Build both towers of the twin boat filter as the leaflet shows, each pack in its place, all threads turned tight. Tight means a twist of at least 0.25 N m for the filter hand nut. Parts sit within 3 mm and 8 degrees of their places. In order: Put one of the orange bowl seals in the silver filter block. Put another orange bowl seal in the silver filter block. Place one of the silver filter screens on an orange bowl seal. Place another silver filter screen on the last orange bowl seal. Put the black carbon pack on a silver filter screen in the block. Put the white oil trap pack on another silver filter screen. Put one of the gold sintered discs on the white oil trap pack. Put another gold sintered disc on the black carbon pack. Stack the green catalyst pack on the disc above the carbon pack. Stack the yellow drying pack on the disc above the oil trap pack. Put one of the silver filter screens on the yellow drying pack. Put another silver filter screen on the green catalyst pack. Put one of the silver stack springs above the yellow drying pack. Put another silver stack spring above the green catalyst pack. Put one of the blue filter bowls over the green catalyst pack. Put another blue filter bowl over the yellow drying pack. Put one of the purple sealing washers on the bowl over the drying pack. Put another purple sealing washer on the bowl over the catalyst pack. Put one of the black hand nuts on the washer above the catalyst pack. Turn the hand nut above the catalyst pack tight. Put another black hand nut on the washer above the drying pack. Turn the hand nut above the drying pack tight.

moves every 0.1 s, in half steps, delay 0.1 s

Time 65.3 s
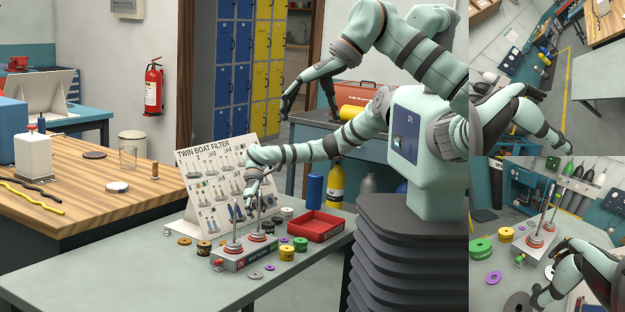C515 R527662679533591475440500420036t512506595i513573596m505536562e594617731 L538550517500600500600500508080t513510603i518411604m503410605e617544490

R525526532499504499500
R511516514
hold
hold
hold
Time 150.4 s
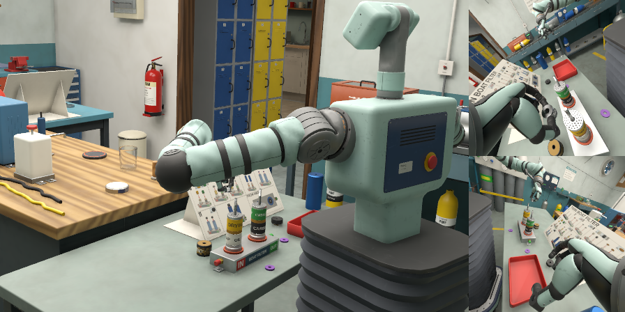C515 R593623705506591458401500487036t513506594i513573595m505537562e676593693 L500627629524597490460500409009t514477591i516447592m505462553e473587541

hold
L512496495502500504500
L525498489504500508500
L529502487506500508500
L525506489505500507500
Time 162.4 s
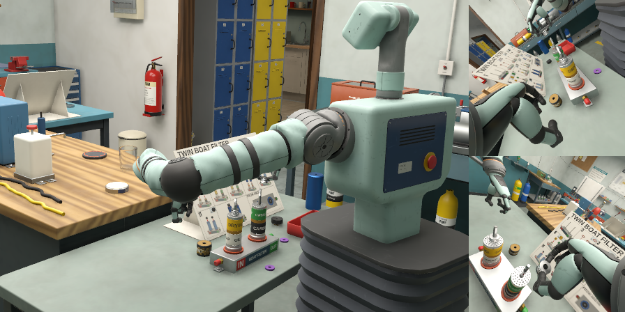C515 R527627655490597476409500541010t515523591i516553592m505538552e613619683 L472643612517598494461501408021t514484590i514437592m505464562e478588527

R494496479
R492500478
R492506481
R496508486
R501508493
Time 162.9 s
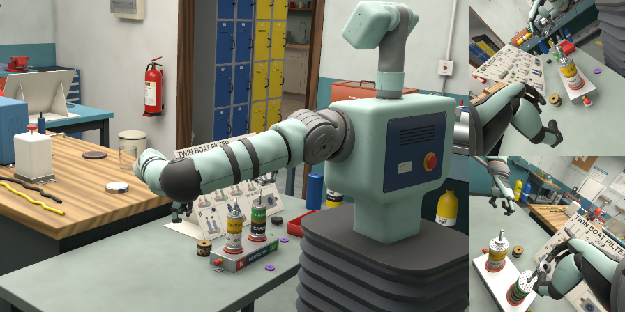C515 R525628650490597476409500541010t515523591i516553592m505538552e610620681 L472643612517598494461501408021t514484590i514437592m505464562e478588527

R504508498
R503510500
R503512500
R503516500
R503530500
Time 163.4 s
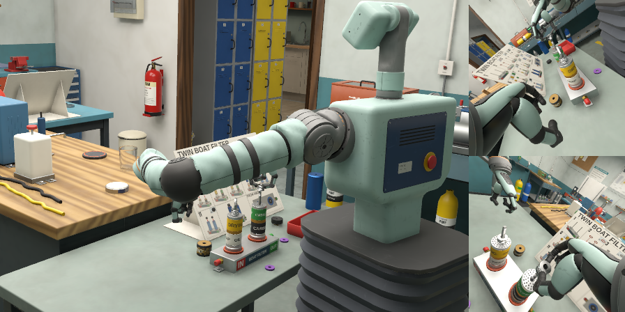C515 R524632650490597476409500541010t515523591i516553592m505538552e611621680 L472643612517598494461501408021t514484590i514437592m505464562e478588527

R503542500
R503542500
R503536500
R504518498
R503504500
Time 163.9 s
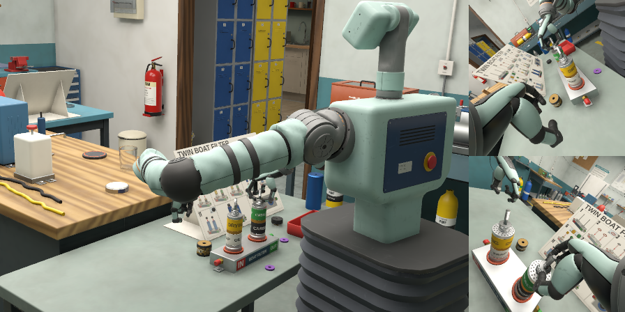C515 R524642650490597476409500541010t515523591i516553592m505538552e615625677 L472643612517598494461501408021t514484590i514437592m505464562e478588527

R503498500
hold
Rt500508497i500491496
Rt500503499i500497499
R503496500t500499500i501500500
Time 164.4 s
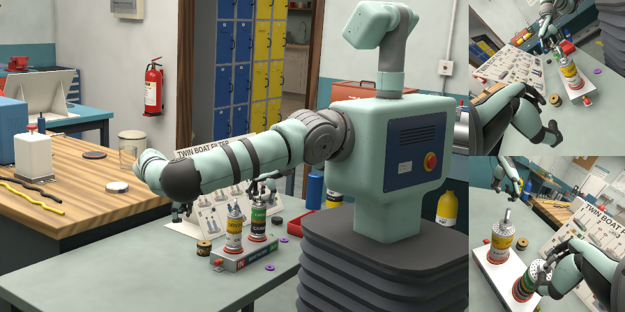C515 R524642650490597476409500541010t515523591i515553592m505538552e616625677 L472643612517598494461501408021t514484590i514437592m505464562e478588527

R503494500t500498500i501501500
R504490501t499497500i500502500
R506482508t500497500i500502500
R512474517t499495500i499507499m500500502
R517470532i498507500m500499505
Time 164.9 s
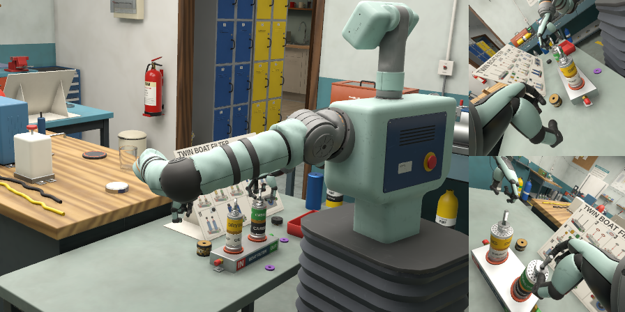C515 R525640651490597476409500541015t515519591i516556592m505538552e616625678 L472643612517598494461501408021t514484590i514437592m505464562e478588527

R521470543i498505500
R523474542m500500505
R519482534m500500505
R510490519
Rm500500503
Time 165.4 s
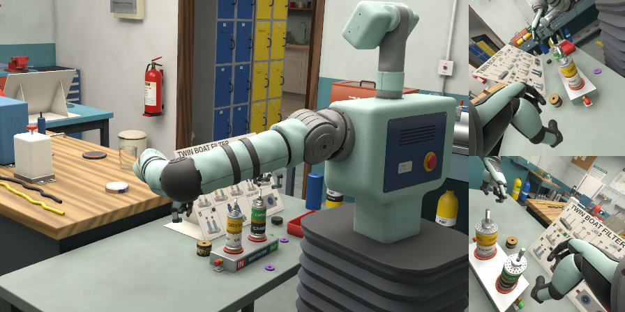C515 R529634661490597476409500541021t514516591i514562592m505537560e620621684 L472643612517598494461501408021t514484590i514437592m505464562e478588527

R503496500
hold
Rt499500500i499501500
Rt500499503i499503504m500499504
Rt500492510i500511511m499501518
Rt500482513i502520512m498518535
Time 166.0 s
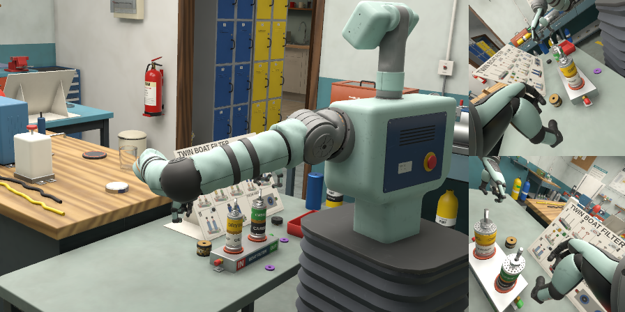C515 R530634661490597476409500541022t514516592i513564593m505537563e621621685 L472643612517598494461501408021t514484590i514437592m505464562e478588527

Rt499477509i503522507m498547537
Rt500483502i504513501m499545523
Rt499492499i503506499m500531506
Rt499496499m500516500
Ri501501500
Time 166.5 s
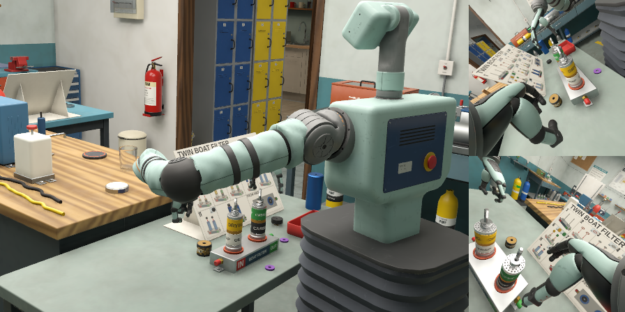C515 R529634661490597476409500541080t514492604i517588604m503581606e621621685 L472643612517598494461501408021t514484590i514437592m505464562e478588527

hold
hold
hold
hold
R517498524t500507501i500493501m500497499
R532498549499500502500i500492501m500495499
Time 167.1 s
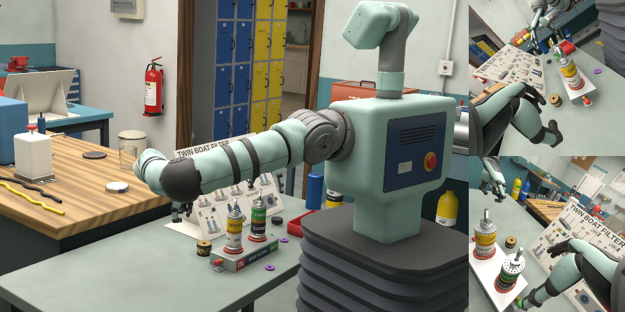C515 R530634662490597476409500540081t512490603i518589604m503589606e621621685 L472643612517598494461501408021t514484590i514437592m505464562e478588527

R545500571m500495500
R554500586499500502500t500503500m500499500e569490520
R557500591497500500500t500501500m500497500e570488516
R558500594497500500500
R558500594499500502500
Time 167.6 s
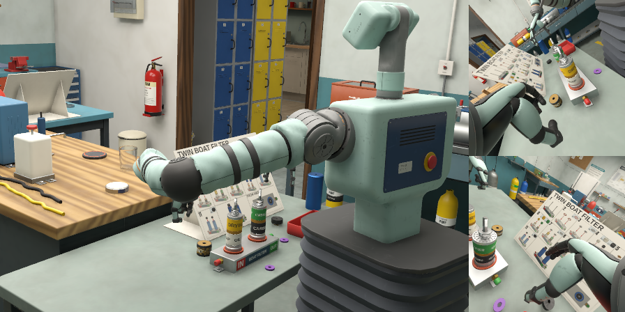C515 R543634684489596474409500540073t513497604i518581605m503583605e637618690 L472643612517598494461501408021t514484590i514437592m505464562e478588527

R558500594499500502500
R558500594499500502500
R558500594497500500500e540482505
R556498593e530484504
R556500593499502502500e525482508
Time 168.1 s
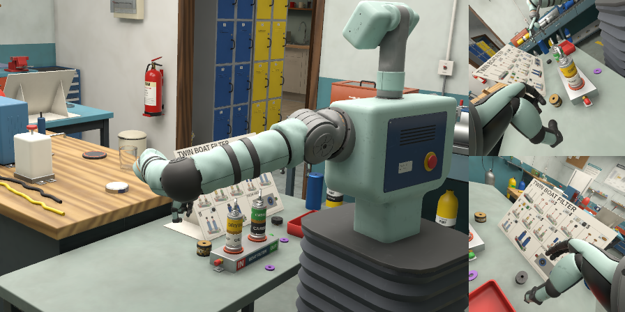C515 R558635710488595472408500540072t513497604i518581605m503582605e652612693 L472643612517598494461501408021t514484590i514437592m505464562e478588527

R556500593e519482508
R558500594497500500500e508482509
R558502594e500482510
R557504591e493484512
R554508588500500500500
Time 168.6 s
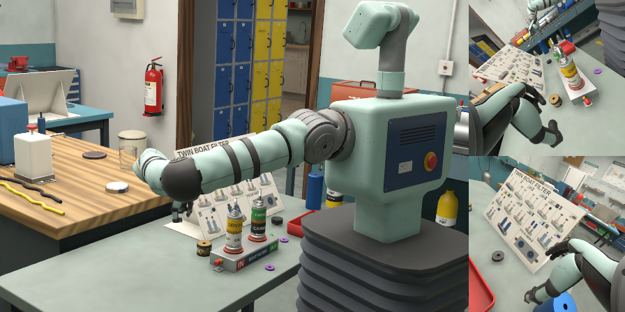C515 R573636736487594470408500540072t513497604i518581605m503582605e656607695 L472643612517598494461501408021t514484590i514437592m505464562e478588527

R549512582499500502500
R536520560
R522526533
R511516515501502498500
hold
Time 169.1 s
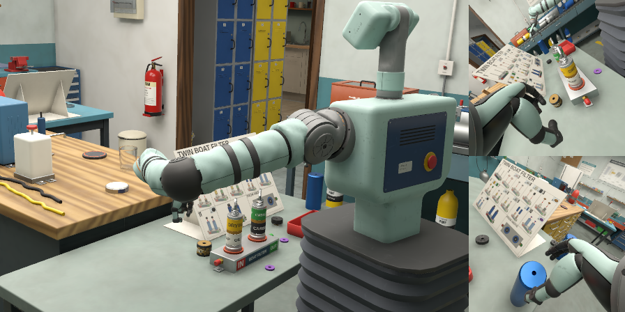C515 R582641753486594469408499540072t513497604i518581605m503582605e651604698 L472643613517598494461501408021t514484590i514437592m505464562e478588527

hold
hold
hold
hold
R498514493
R496532489
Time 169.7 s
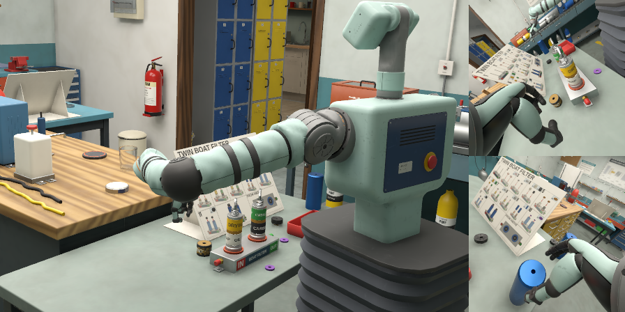C515 R582641753486594469409500541072t513497604i518581605m503582605e651604698 L472643612517598494461501408021t514484590i514437592m505464562e478588527

R496536489
R496534489
R498524490
R499512494
R500504497
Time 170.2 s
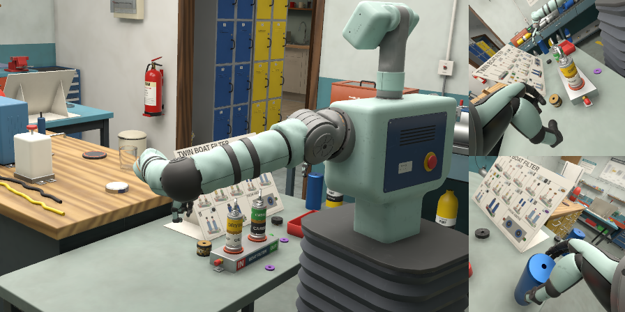C515 R581650750486594469409500541072t513497604i518581605m503582605e650608696 L472643612517598494461501408021t514484590i514437592m505464562e478588527

hold
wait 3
Rt500505500i500496500m500497500
R501500498t500510500i500491500m500491500
Rt500514500i500487500m500487500
R503500497t500513500i500487500m500488500
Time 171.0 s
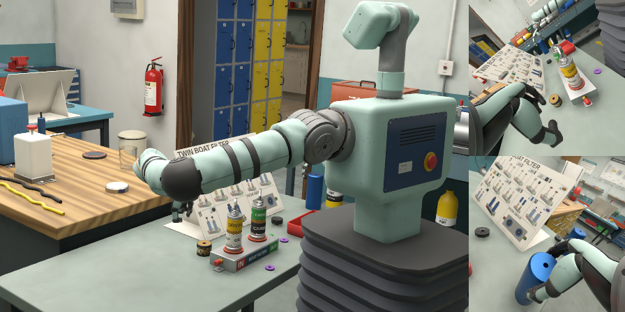C515 R581652750486594469409500541064t513502604i518577605m503579605e649609696 L472643612517598494461501408021t514484590i514437592m505464562e478588527

Rt500500501i500499500m500495500
Rt500506500i500497500m500499500
Rt501518499i499490500m500497500
R501496498t502528495i499483498m500493499
R499484494t502529494i499481497m501491498
R493468486500498500500i499480497m501490498
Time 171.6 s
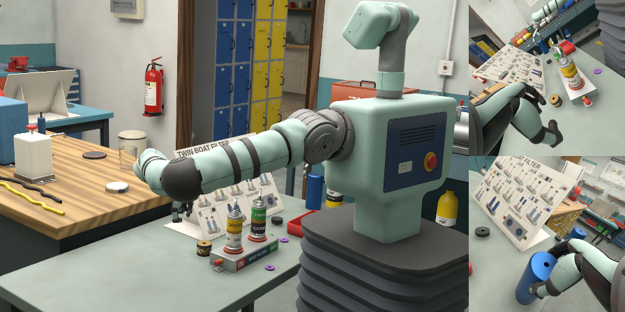C515 R581652750486594469409500541051t512508605i518571605m503571605e649609696 L472643612517598494461501408021t514484590i514437592m505464562e478588527

R478452464500494500500
R463440438500490500500
R453440422500486500500
R449442417499484502500
R446446414499484502500
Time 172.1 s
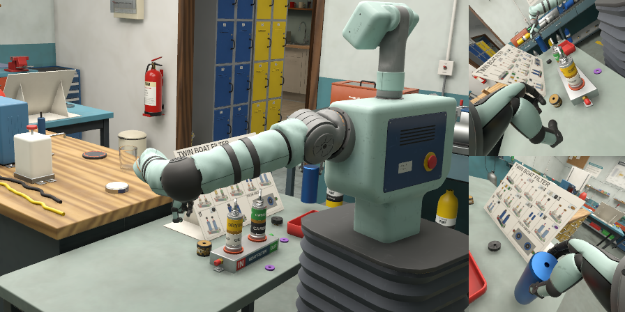C515 R573641738489594469406500534051t512508604i518571605m503571605e653607696 L472643612517598494461501408021t514484590i514437592m505464562e478588527

R445448413499486502500
R446450412499486502500
R446452412497484500500
R446450412497484500500t504528494e460494511
R446450412499484502500
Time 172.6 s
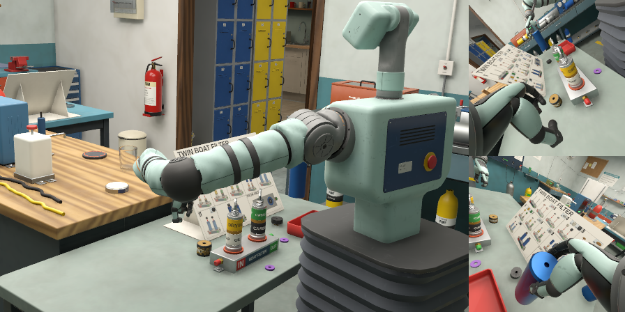C515 R559628715493594467402500521051t512508604i518571605m503571605e650605698 L472643612517598494461501408021t514484590i514437592m505464562e478588527

R445450413499486502500
R445450413500486500500
R447450413500484500500
R447450413499484502500e431484505
R447450413499486502500
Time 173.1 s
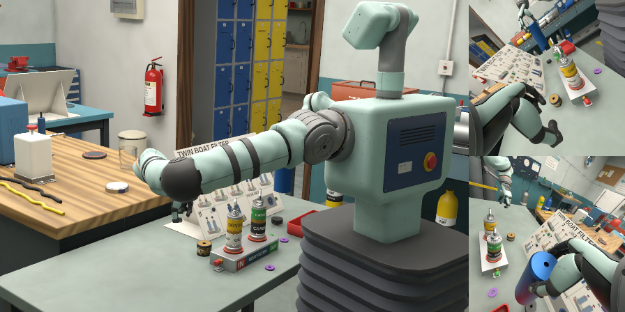C515 R544616691498594467400501507050t513508604i518571605m503571605e636601701 L472643612517598494461501408021t514484590i514437592m505464562e478588527

R447450413499486502500
R447452413499486502500
R449454417499486502500
R459458430499488502500t501528494i500480497e431478487
R469466446500492500500e445484486
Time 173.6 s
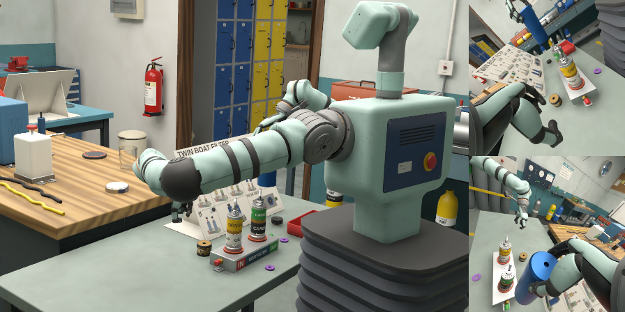C515 R529604667503594466400500493050t513508604i518571605m503571605e615594701 L472643612517598494461501408021t514484590i514437592m505464562e478588527

R483478468e466490491
R496488486500498503500e488496495
hold
hold
R503496500
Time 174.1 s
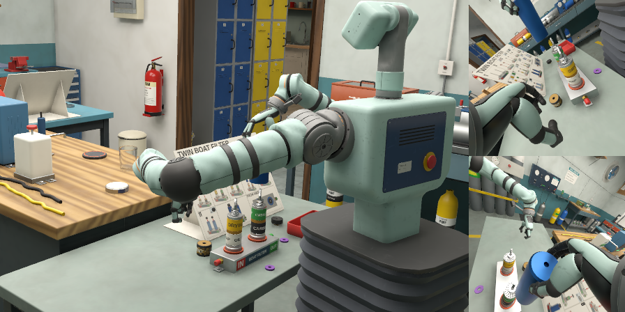C515 R524600659504594466401500489050t512508604i518571605m504571605e608591699 L472643612517598494461501408021t514484590i514437592m505464562e478587527

hold
hold
Rt504528494
R505494491
R507494479
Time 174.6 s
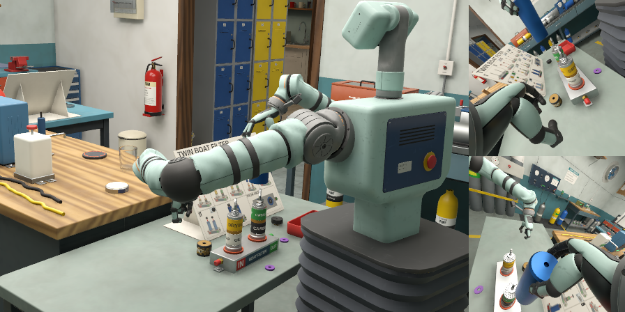C515 R523600659504594466401500489050t512508604i518571605m504571605e607592698 L472643612517598494461501408021t514484590i514437592m505464562e478587527

R507496467
R507500459
R507506467
R507512479
R505518491
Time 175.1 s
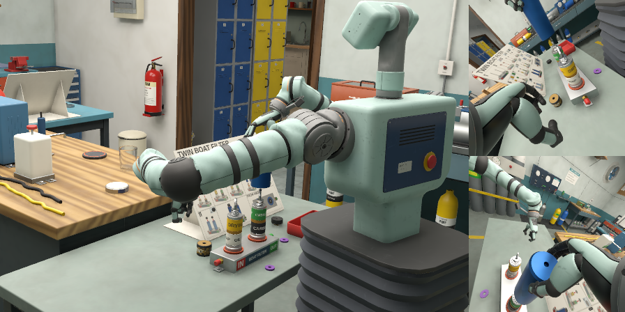C515 R524601651503594466401500489050t513508604i518571605m504571605e606592697 L472643612517598494461501408021t514484590i514437592m505464562e478587527

R503522497
R503530500
R504542498
R504548498e511542483
R504546498e510542482
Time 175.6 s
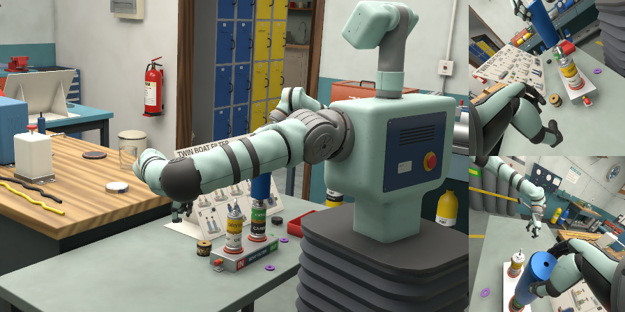C515 R524610649504594466401500489050t513508604i518571605m504571605e608598696 L472643612517598494461501408021t514484590i514437592m505464562e478587527

R503552500
R503568500
R504572501
R504560501
R503540500
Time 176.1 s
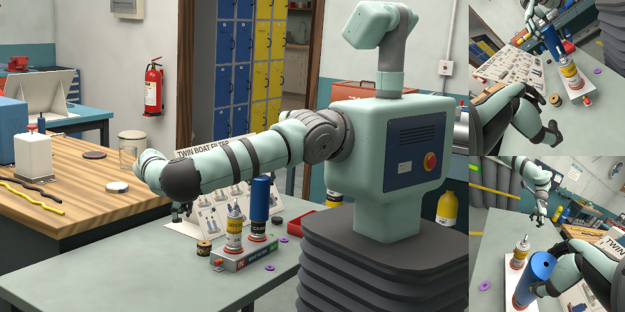C515 R524628649504594466401500489050t513508604i518571605m504571605e612611690 L472643612517598494461501408021t514484590i514437592m505464562e478588527

R504524498
R504518498
R503518500
R503520500
R503518500
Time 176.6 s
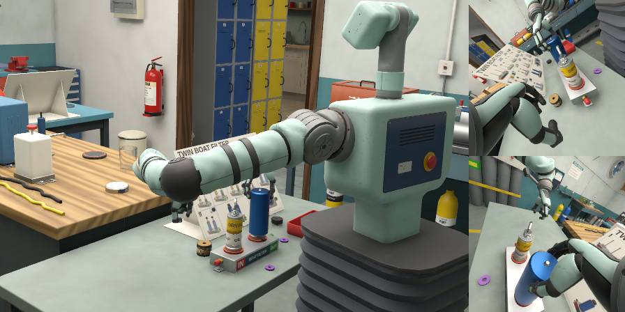C515 R525637649504594466401500489050t513508604i518571605m504571605e614615687 L472643612517598494461501408021t514484590i514437592m505464562e478588527

R503512500e502514488
R503504500
hold
hold
Rt501515499i499490500m500495500
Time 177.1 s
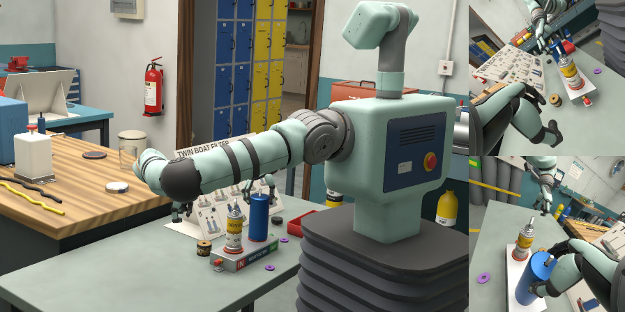C515 R525640649503594466401500489051t513508604i518571605m504571605e615618685 L472643612517598494461501408021t514484590i514437592m505464562e478588527

R503494500t501500500i500499500m500499500
R503492500t500499500i500501500m500501500
R503488500t500499500i500502500m500502500
R502478507t500499500i500502500m500502500
R502468517t500498500i500503500m500503500
R499458533t500491500i500507500m500508500
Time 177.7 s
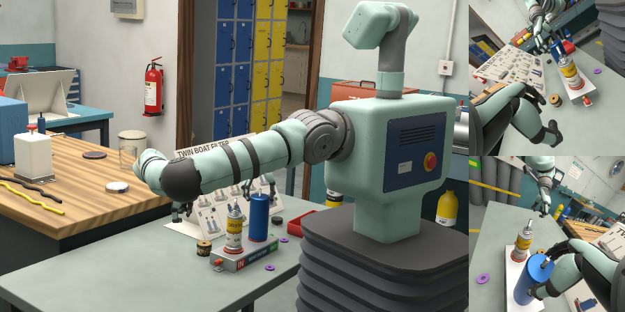C515 R524637651503594466401500489057t513505604i518574605m503573605e615617686 L472643612517598494461501408021t514484590i514437592m505464562e478588527

R498452547t500492500i500508500m500508500
R499460548t500495500i499505500m500505500
R500472538i499501500m500501500
R499484523t500501500
Ri500499500
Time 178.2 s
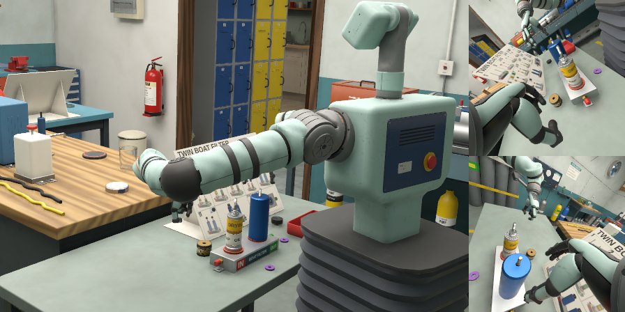C515 R523628662503594466401500489072t513497604i518581606m503581605e614609692 L472643612517598494461501408021t514484590i514437592m505464562e478588527

hold
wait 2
R504498501
R504498501500502500500 B500499501
R504496501 B500499503
R506496502 B500499505
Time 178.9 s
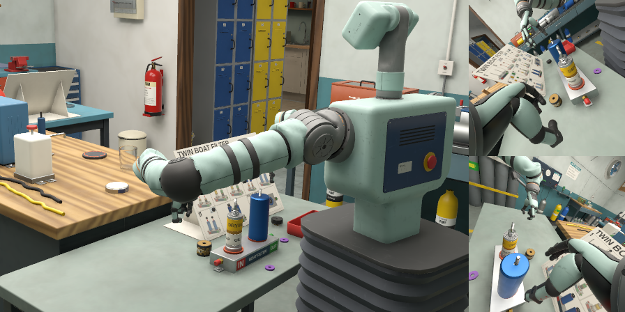C515 R523628662503594466401500490070t513498604i518581606m503581605e614609692 L472643612517598494462501408021t514484590i514437592m505464562e478588527

R506498502500502500500 B500498506
R506498505500504500500 B500497506
R508496506 B500497507
R508496506500504500500 B499497509
R508498507500504500500 B499497510
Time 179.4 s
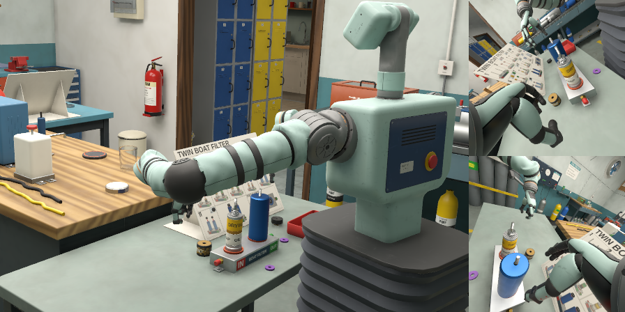C515 R523628662504594466401500489070t513498604i518581606m503581605e614608694 L472643610517598494464501407021t514484590i514437592m505464562e480588525

R509498505500504500500 L503496497 B500496511
R509496505500506500500 B500496513
R508498510500506500500 B500495514
R509498511500506500500 B500495514
R512496511500506500500 B499495515
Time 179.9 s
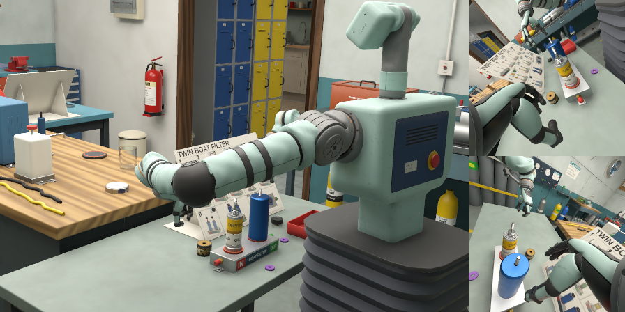C515 R523628662504594466401500490070t513498604i518581606m503581605e613609697 L473643605518598495468501405021t514484590i514437592m505464562e485587521

R511496508500506500500 B499494516
R511496508500506500500 B500494517
R511498511499508501500 B500494518
R511498514500508500500 B499493519
R512498513500508500500 B499493520
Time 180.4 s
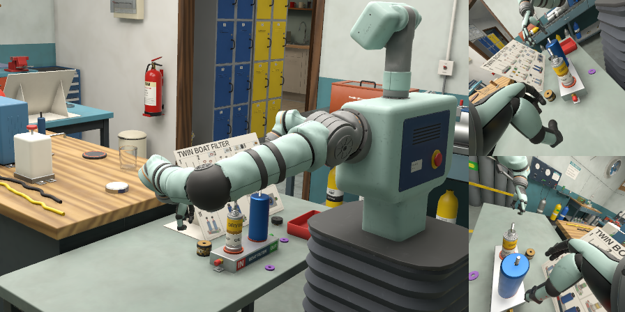C515 R523628662503594466400500490070t513498604i518581606m503581605e612609701 L475643599518598496474501403021t514484590i514437592m505464562e492587516

R514498512500508500500 B499493521
R513498512500508500500e513508499 B500493521
R513496515501508502500 B500492522
R511498517500508500500 B499492522
R514498514500508500500 B499492523
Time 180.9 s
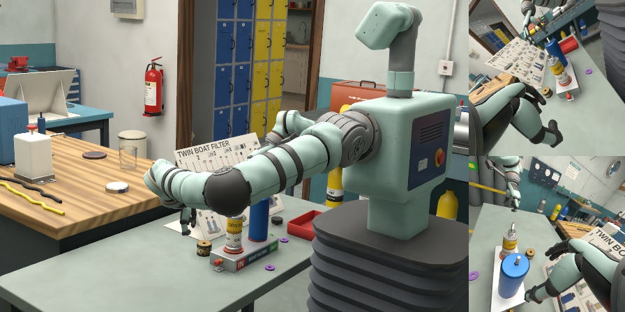C515 R523628662503594466401500490070t513498604i518581606m503581605e611610705 L478643592518598498482501402021t514484590i514437592m505464562e502588510

R515496513500510500500 B500492523
R513496515500510500500 B500492523
R513498515500510500500 B499492524
R513498515500510500500 B499491525
R515496516500510500500 B499491525
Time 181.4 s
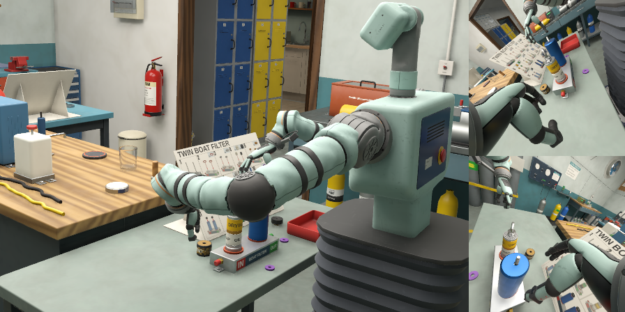C515 R523628662504594466401500490070t513498604i518581606m503581605e608610710 L482643584518598499491501400021t514484590i514437592m505464562e513588504

R515496516500510500500 B499491524
R515498517500510500500 B499491524
R514498517500508500500 B500492525
R513498516500508500500 B500492525
R513498516500510500500 B499491524
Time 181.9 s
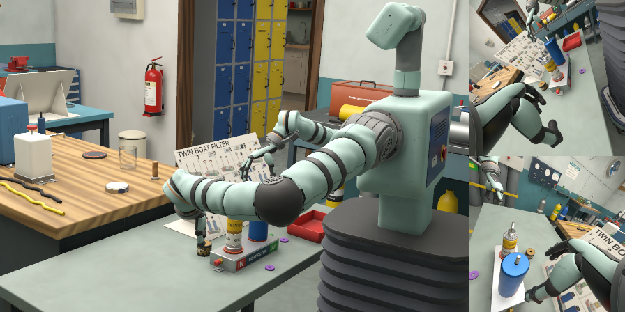C515 R524628662503594466401500490070t513498604i518581606m503581605e605610716 L487643576518598501500501400021t514484590i514437592m505464562e525588500

R514498515500510500500 B499491524
R515496517500510500500 B500492524
R515496518500510500500 B500492524
R511498515500510500500 B499491524
R512498514500508500500 B499492523
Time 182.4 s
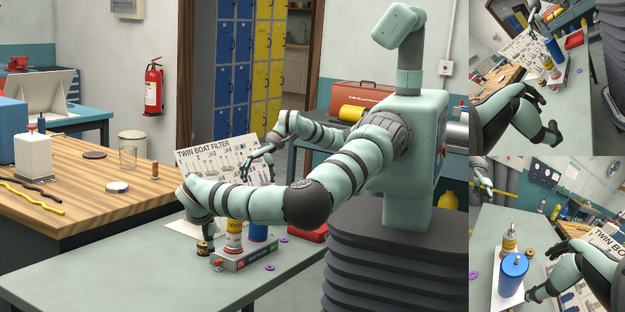C515 R524628662503594466401500490070t513498604i518581606m503581605e602610722 L493643568518598503509501400021t514484590i514437592m505464562e538588496

R515498516500508500500 B499492522
R514498514500510500500 B499492522
R514498514500510500500 B500492522
R511498515500508500500 B500493521
R509498514500506500500 B499493520
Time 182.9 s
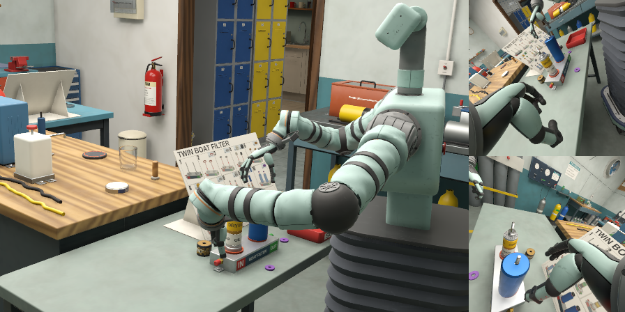C515 R524628662503594466400500490070t513498604i518581606m503581605e599610727 L499643562518598504518501402021t514484590i514437592m505464562e550588494

R510498512500508500500 B499493520
R514496513500508500500 B500494519
R512496513500506500500e513506503 B500494518
R509498512500506500500e511506501 B499494517
R509498510500508500500 B499494516
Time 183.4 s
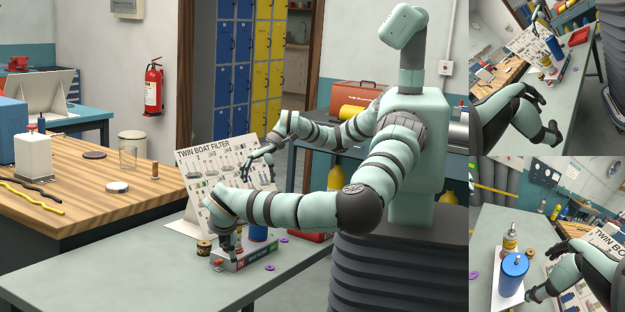C515 R524628662504594466401500489070t513498604i518581606m503581605e595610730 L504643557517598506525501403021t514484590i514437592m505464562e560588493

R510496510500506500500 B500495515
R510498510500504500500 B500495514
R506498509500506500500 B500495513
R506498509500506500500 B500496512
R507498507500504500500 B499496511
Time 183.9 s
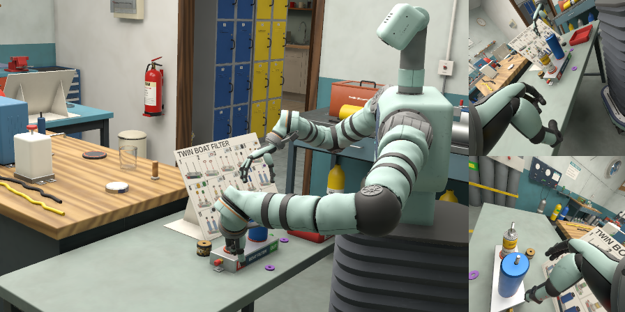C515 R523628662504594466401500490070t513498604i518581606m503581605e592610733 L508643553517598507531501405021t514484590i514437592m505464562e568588492

R507496505500504500500 B499496510
R507496507 B500497509
R507498507500502500500 B500498508
R505498505500502500500 B500498506
R503498504500502500500 B500498505
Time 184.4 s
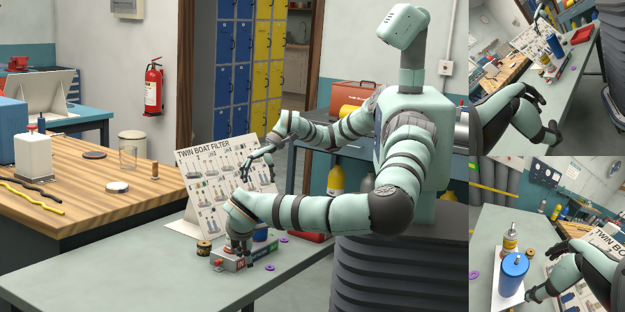C515 R524628662504594466401500489070t513498604i518581606m503581605e590610735 L511643551517598507534501406021t514484590i514437592m505464562e573588492

R503498504500502500500 B500498504
B500499503
hold
R504498500
hold
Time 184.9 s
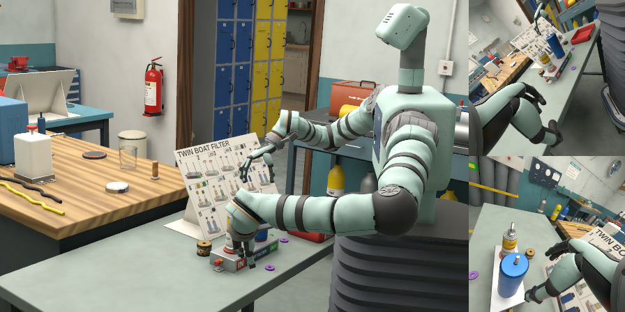C515 R523628662504594466401500489070t513498604i518581606m503581605e589610735 L512643550517598507536501407021t514484590i514437592m505464562e575588492

hold
hold
R509492527500502500500t500499500i500501500m500501500
R519488554500504500500
R526484577500506500500
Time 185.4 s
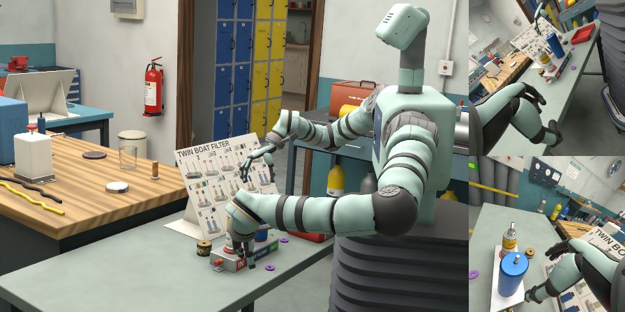C515 R524628664504594466400500490070t513498604i518581606m503581605e591609737 L512643550517598508535501407021t514484590i514437592m505464562e575588492

R530482595500508500500
R531480603500508500500e588454545
R531480603500508500500e589452537
R531480603500510500500e586446530
R531480603500510500500e583446520
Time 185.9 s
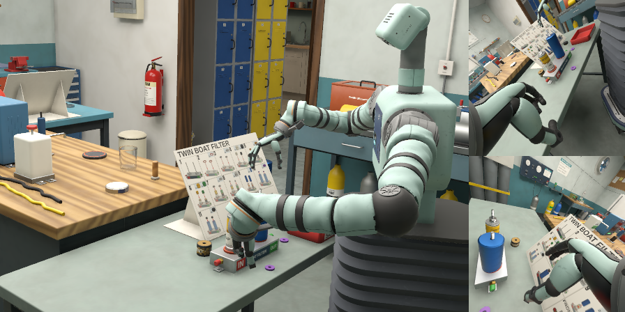C515 R531623689501594466400500497072t513497604i518582606m503581605e612597749 L512643550517598508536501407021t514484590i514437592m505464562e575588492

R531480601500508500500e578454510
R531482603502508500500e573464503
R531482603502510500500e564476498
R531482603500510498500e554490493
R527486605500510498500
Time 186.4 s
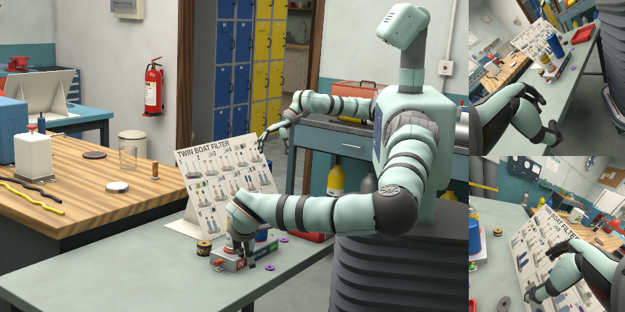C515 R539618717498594466400499505072t513497604i518582606m503581605e634586752 L512643550517598508535501407021t514484590i514437592m505464562e575588492

R525490606502510500500
R522498608502510500500
R517502607500510500500
R511512607502510498500
R505522606502510498500
